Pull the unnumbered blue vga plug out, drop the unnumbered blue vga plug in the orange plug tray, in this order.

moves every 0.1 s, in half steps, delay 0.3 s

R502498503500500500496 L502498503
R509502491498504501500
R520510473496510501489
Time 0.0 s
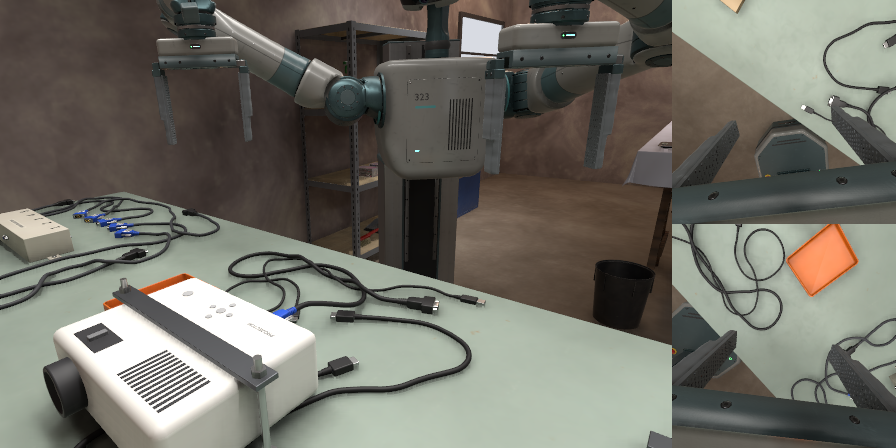C518 R442522445500600500400500492128e414455525 L569529387500600500400500493128e637483434

R536522447492520503500
R552534421490530503491
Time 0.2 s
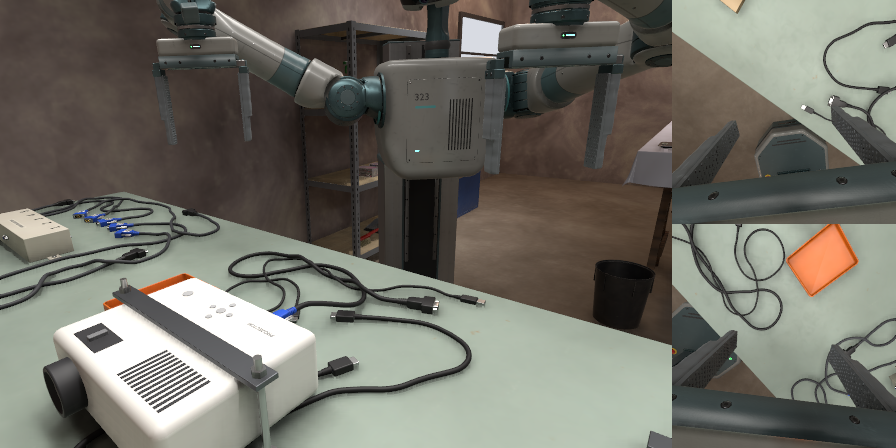C518 R442522445500600500400500492124e414455525 L569529387500600500400500493128e637483434

R563542403488536504500
R568546392485540503492
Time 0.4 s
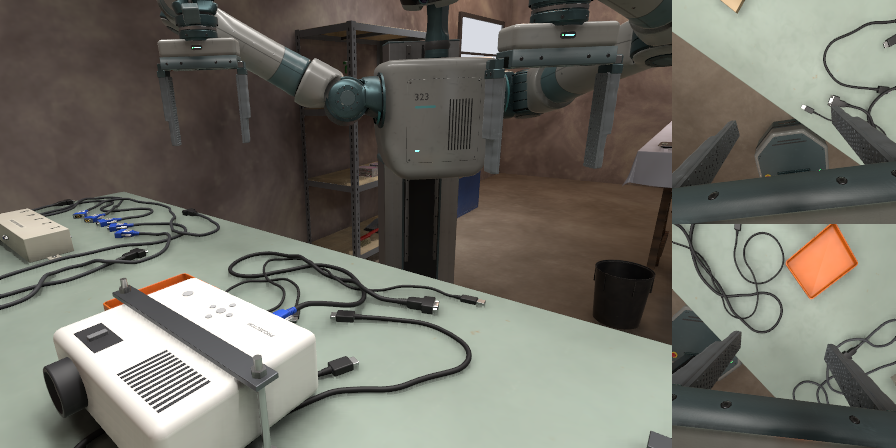C518 R443523442500600499400500495116e414454524 L569529387500600500400500493128e637483434

R572548387484542504500
R572550387482542503491
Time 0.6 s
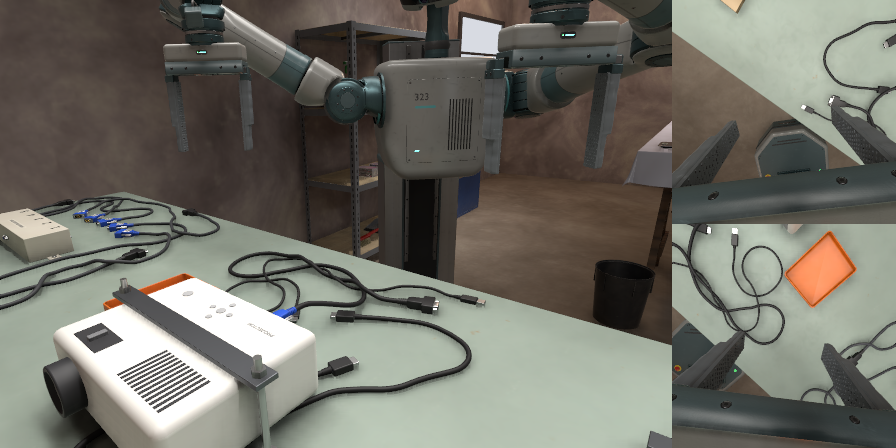C518 R447526436498600497400498504107e416451519 L569529387500600500400500493128e637483434

R573550386482542503500
R573550386482542503492e567492373
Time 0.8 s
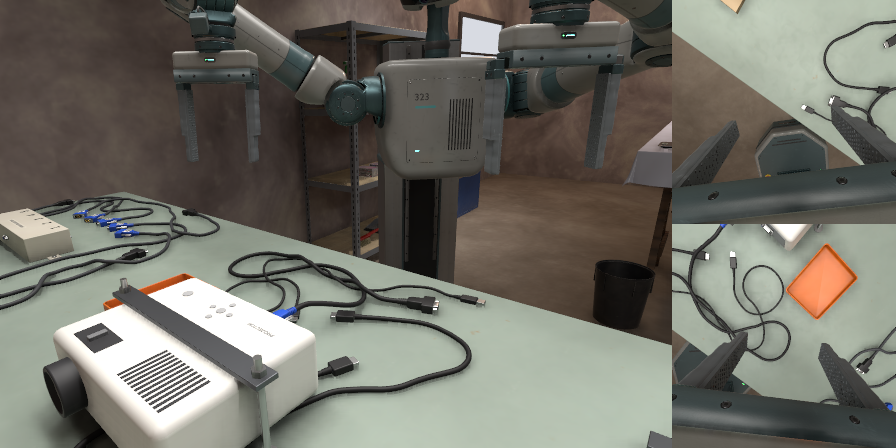C518 R452530427496600494401497515099e421447511 L569529387500600500400500493128e637483434

R573550386482542503500e553520371
R573550386482544503491e540548370 L501498502
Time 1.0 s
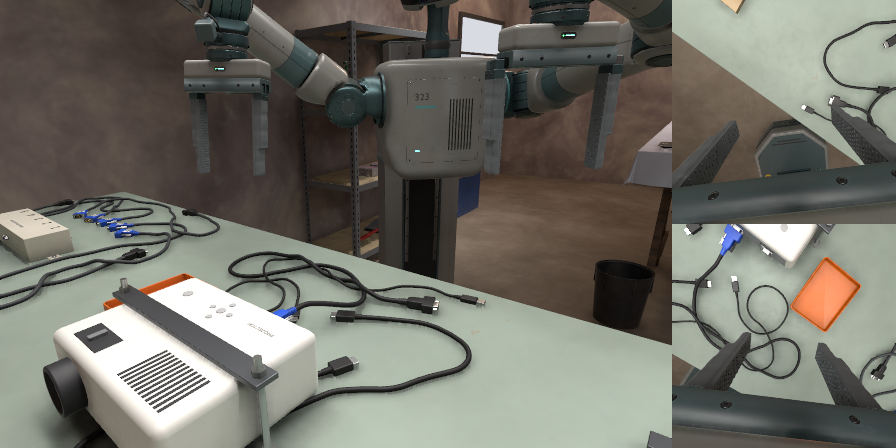C518 R457534418494599491404496526090e426443502 L569529387500600500400500493128e637483434

R570554388482544503500e536562371
R567558391482544503500e537574373
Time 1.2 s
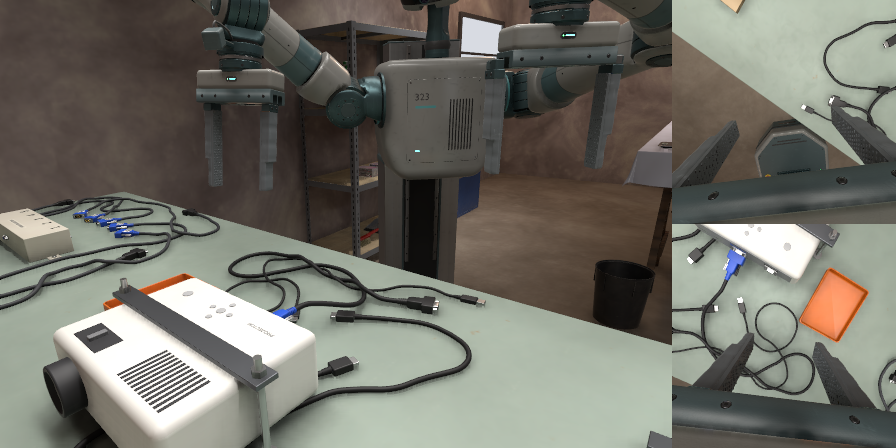C518 R463538409491599488407496537082e432441492 L569529387500600500400500493128e637483434

R562564394485536503500e544572380
R558570399488524501500e556564389
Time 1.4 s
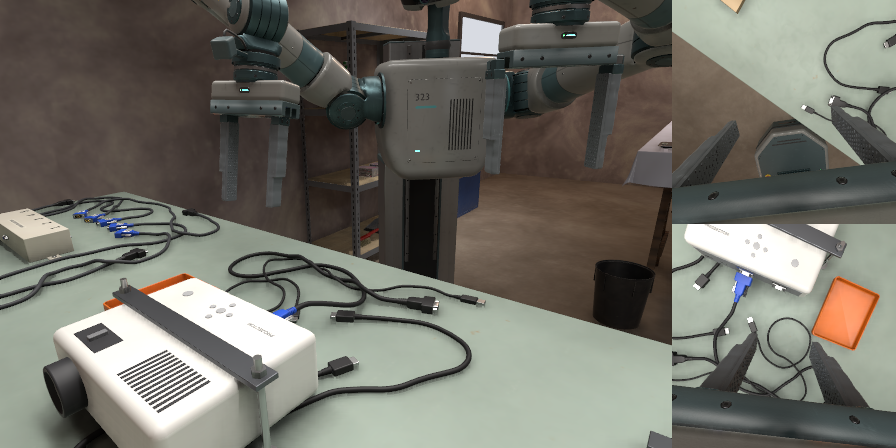C518 R468542400488598485412497548073e436443482 L569529387500600500400500493128e637483434

R549568413e557554405
R537562432
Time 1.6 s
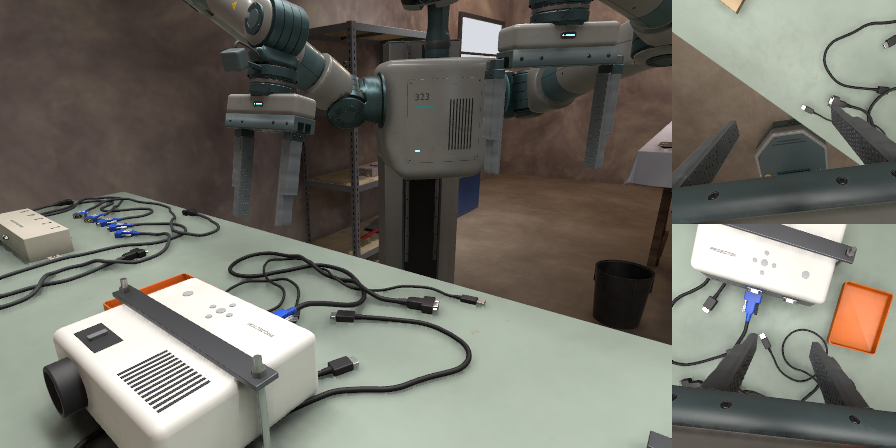C518 R473547391485597483419498558073e439448472 L569529387500600500400500493128e637482434

R526544454
R513524476
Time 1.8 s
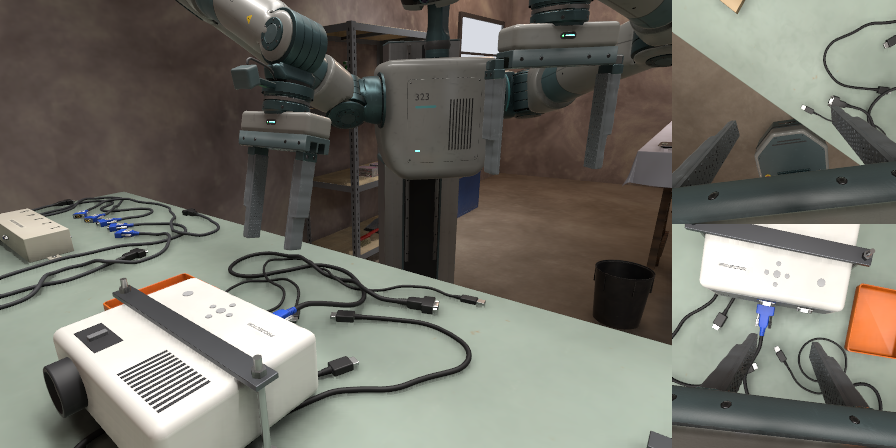C518 R477553383483597482423499564073e443453463 L569529387500600500400500493128e637482434

hold
R503500498
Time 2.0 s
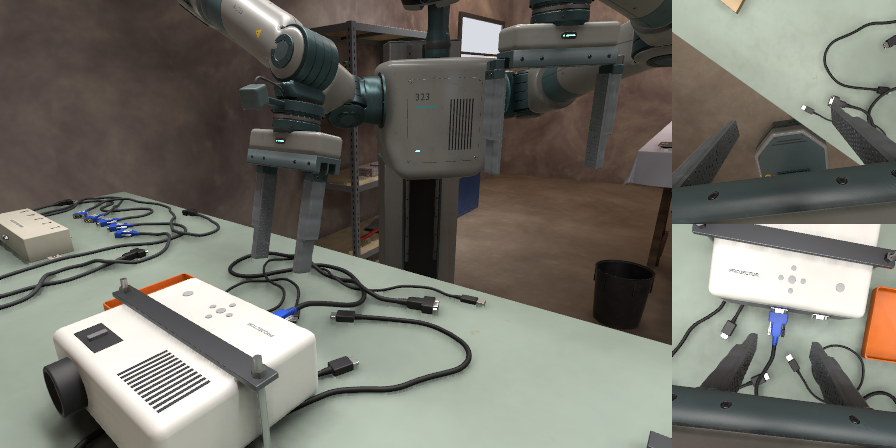C518 R480558378483597481424499565073e447457456 L569529387500600500400500493128e637482434

hold
hold
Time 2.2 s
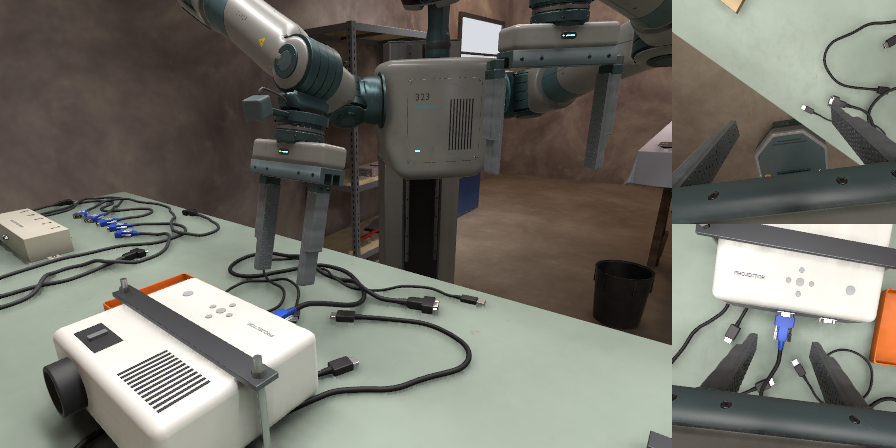C518 R481560376483597481424500565073e449458453 L569529387500600500400500493128e637482434

hold
hold
R502496503
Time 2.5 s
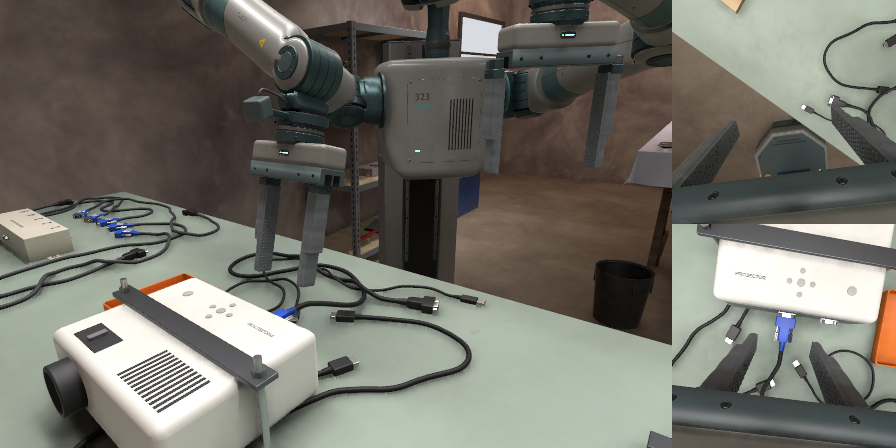C518 R481560375484597480424500564073e449459453 L569529387500600500400500493128e637482434

R503494505
hold
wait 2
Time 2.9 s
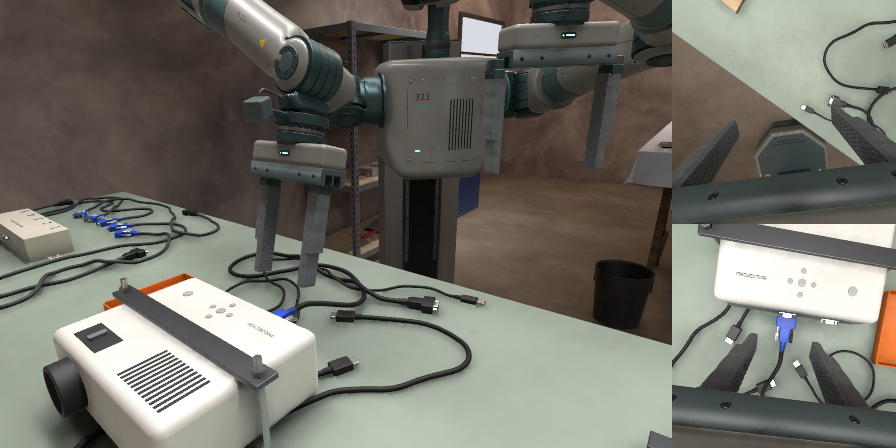C518 R481560375484597480424500564073e449459453 L569529387500600500400500493128e637482434

R501500502500500500493
R495512496
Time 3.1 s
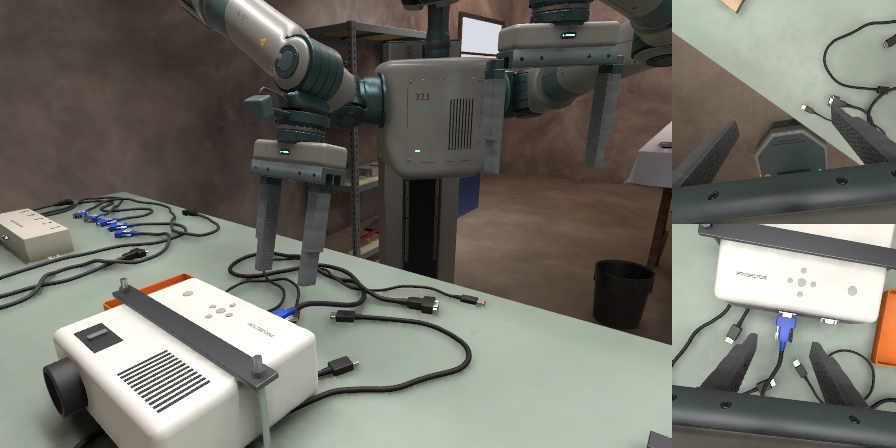C518 R481560375484597480424500564073e449458453 L569529387500600500400500493128e637482434

R489528488500502500490
R482544481
R480552475500502500495
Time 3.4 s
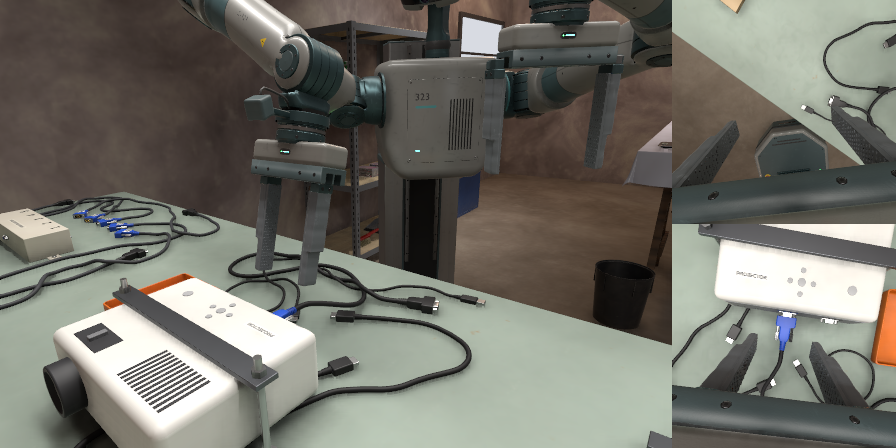C518 R481560375484597480424500564067e449458453 L569529387500600500400500493128e637482434

R482552478
R486548483498500501497
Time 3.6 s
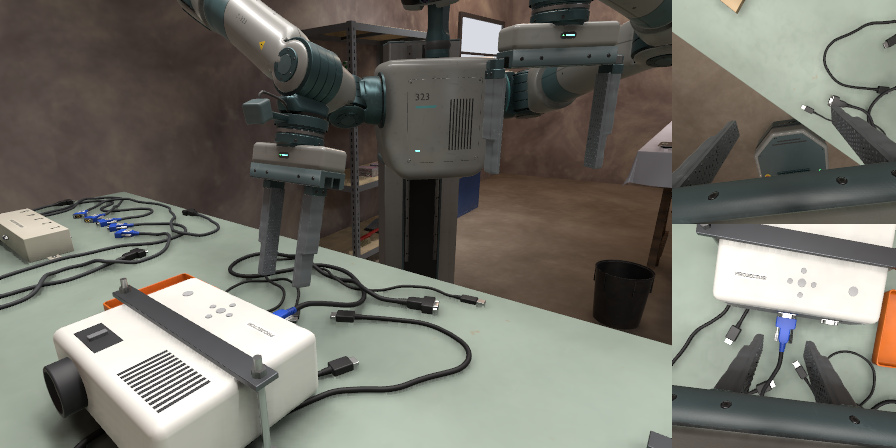C518 R481562375484597480424500565057e449460452 L569529387500600500400500493128e637482434

R490540490
R494534495
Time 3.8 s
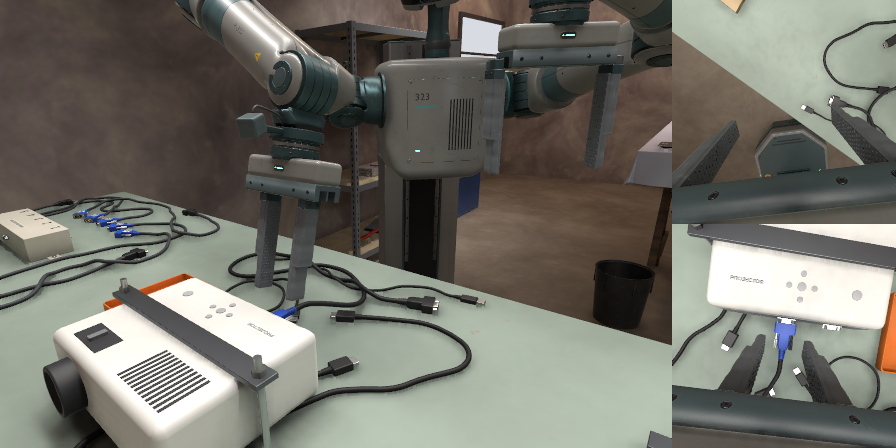C518 R479566373484597481424500565052e449462451 L569529387500600500400500493128e637482434

R496522498
hold
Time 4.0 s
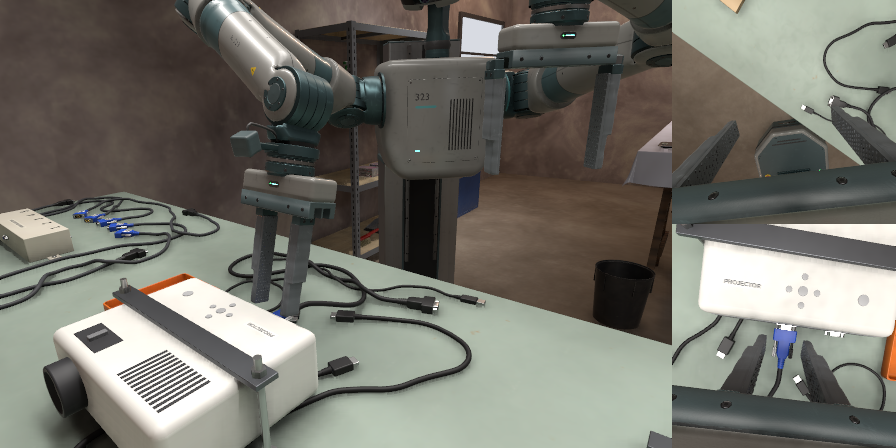C518 R477570371483597481424500565049e450465449 L569529387500600500400500493128e637482434

hold
R501498502500500500460
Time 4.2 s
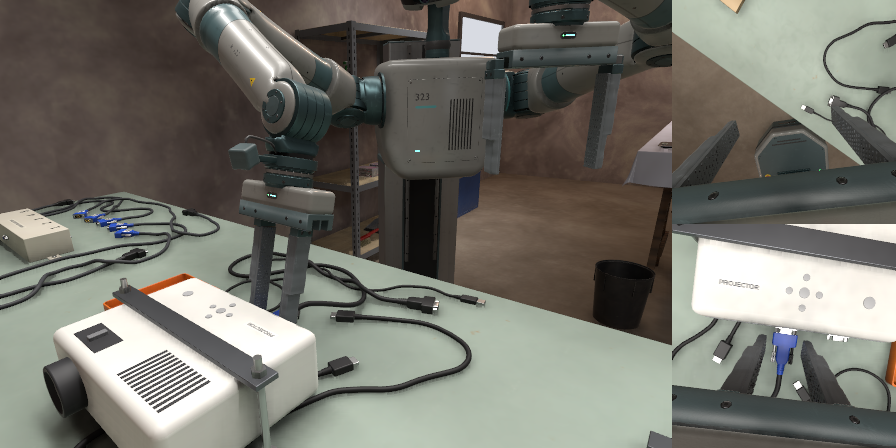C518 R477573370483597480424500565049e450466448 L569529387500600500400500493128e637482434

R501498502500500500460
R501498502500500500462
